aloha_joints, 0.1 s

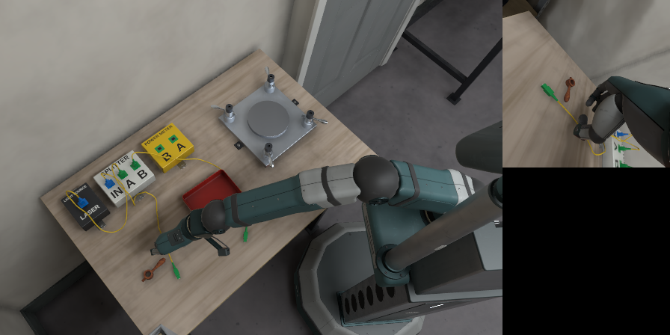R joints -92 53 70 15 -25, 40 741 66, 25 14 -96, -37 93 4, 11, tips 17 28 106, 18 66 108, 6 43 74. Torso joints 570. Base. Camera -265 614 1199, 42 -9 -91, -7 -100 6
[-1.598, 0.927, 1.217, 0.265, -0.439, 0.12, 0.017, 0.028, 0.106, 0.018, 0.066, 0.108, 0.006, 0.043, 0.074, 0.570, 0.000, 0.000, 0.000]

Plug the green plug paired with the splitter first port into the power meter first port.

[-1.622, 0.972, 1.187, 0.305, -0.338, 0.12, 0.017, 0.028, 0.106, 0.018, 0.066, 0.107, 0.006, 0.043, 0.074, 0.570, 0.000, 0.000, 0.000]
